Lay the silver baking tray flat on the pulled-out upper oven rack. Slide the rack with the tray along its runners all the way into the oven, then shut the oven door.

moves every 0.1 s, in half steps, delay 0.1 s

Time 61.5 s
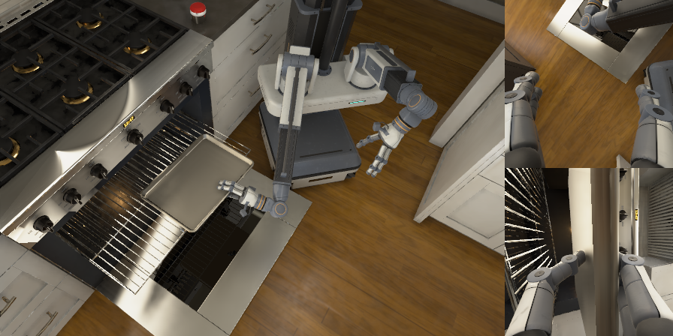C559 R480800409407475526523403489000t500489645i512505645m488503646e540805416 L607751416449582473496529596126t500575645i512426647m488426647e639712455

R493572510508496502500
R495572511506496501500
R496560509506496501500
R497544507
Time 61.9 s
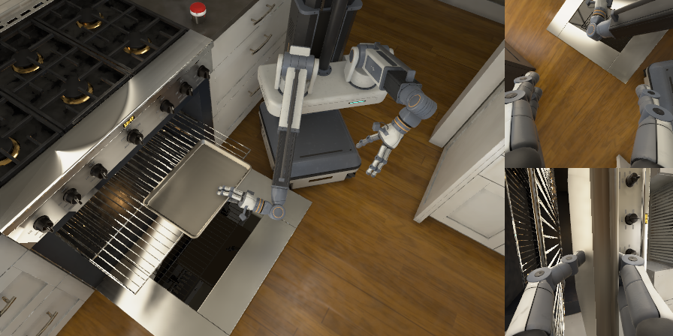C559 R479815411406475523522403485000t500488645i512505645m488503646e539818419 L607751416449582473496529596126t500575645i512426647m488426647e639712455

R497530505i500480487m500484491
R498524504
R497520501
R497514501
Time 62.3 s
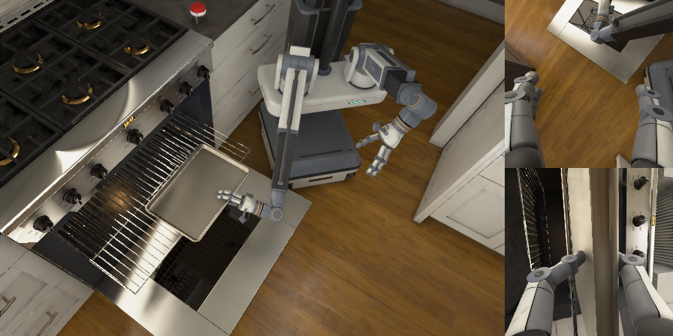C559 R479824411405476521521404484000t500488645i512504645m488503646e539825420 L607751416449582473496529596126t500575645i512426647m488426647e639712455

hold
hold
R501494503
hold
Rt500513494i500489494m500492496
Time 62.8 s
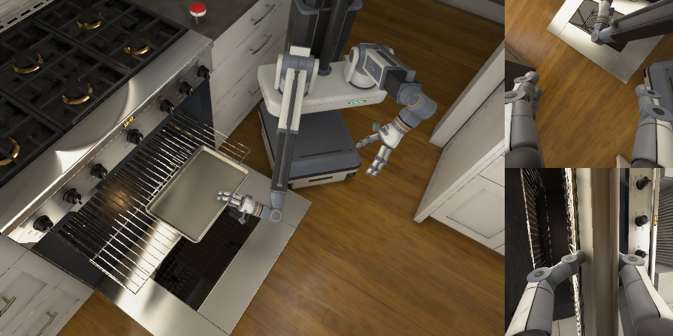C559 R478827412405476521521404484000t500488645i512505645m488503646e539828420 L607751416449582473496529596126t500575645i512426647m488426647e639712455

Rt500501500i500499500m500499500
Rt500499500i500501500m500502500
Rt500498500i500503500m500503500
Rt500498499i500504500m500504500
Rt500494499i500510500m500513500
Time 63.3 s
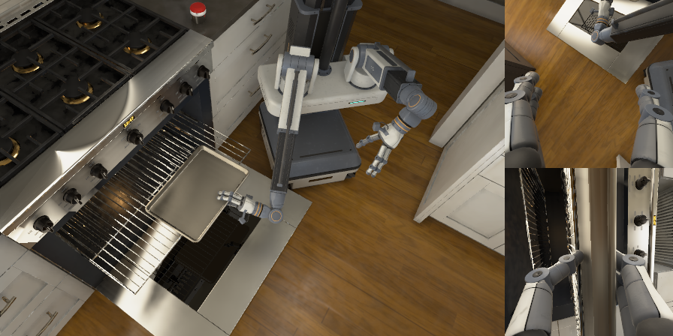C559 R479826411406475521522404484004t500484646i512506645m488504646e539828420 L607751416449582473496529596126t500575645i512426647m488426647e639712455

Rt500484499i500519501m500521500
Rt500473499i500525502m500526501
Rt500472500i500528502m500530501
Rt500484500i500522500
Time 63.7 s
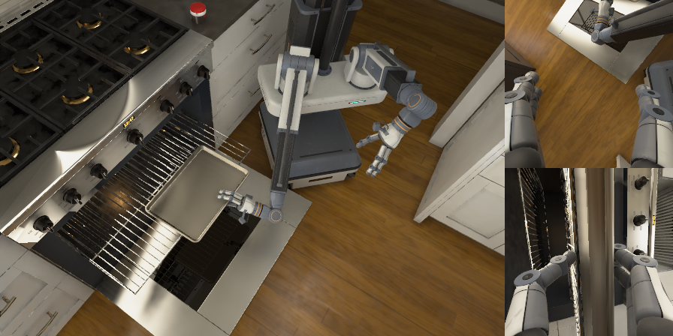C559 R478826412406474521523404484035t500470645i512522646m488522646e539828420 L607751416449582473496529596126t500575645i512426647m488426647e639712455

Rt500495501
hold
hold
Ri500501500
